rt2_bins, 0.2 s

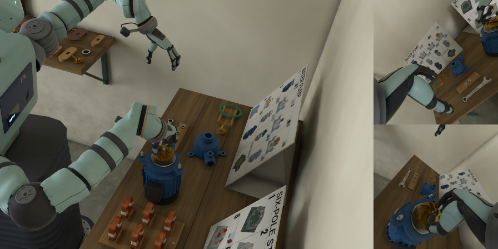R 548 -64 186, 0 0 -100, 55 83 0, 11, tips 15 23 90, 15 56 91, 5 37 63. L 481 237 266, 0 1 -100, -99 14 0, 72, tips 13 3 104, 20 -82 105, 5 -82 105. Base. Camera 654 -786 938, -5 74 -67, 99 14 8

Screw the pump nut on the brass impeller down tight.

0 128 127 124 128 129 128 220 128 128 128 128 128 128 128 128 128 128 128 128 128 128 128 27 128 128 128 128 128 128 128 128 128 128 128 128
